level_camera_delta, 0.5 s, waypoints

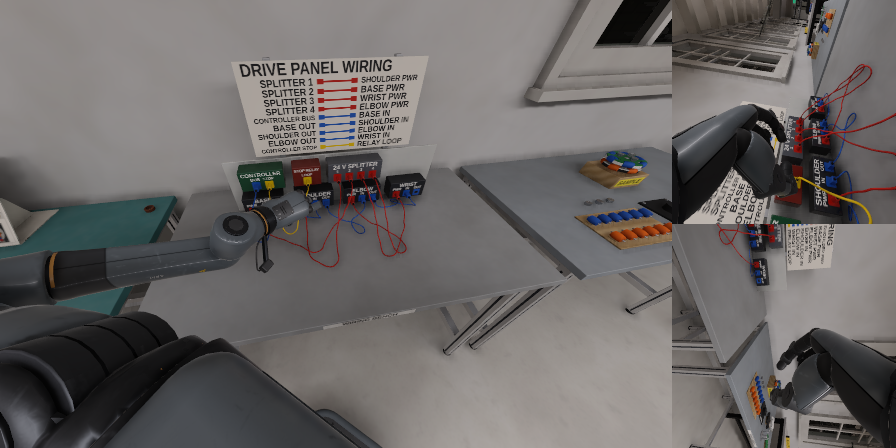R 577 316 130, 68 63 37, -33 -19 93, 17, tips 16 23 123, 26 69 125, 6 44 75, -13 40 67. L -92 397 466, 4 61 79, -86 43 -28, 16, tips 17 -24 108, 26 -69 109, 6 -43 74, -13 -40 66. Base. Head 30 44. Camera 598, 0 70 72, 100 0 0

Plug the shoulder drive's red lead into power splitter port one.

R500500499500500500501t500500500i500500500m500500500r500500500 L321454463498482512500t500500500i500500500m500500500r500500499 B500500500 E499500
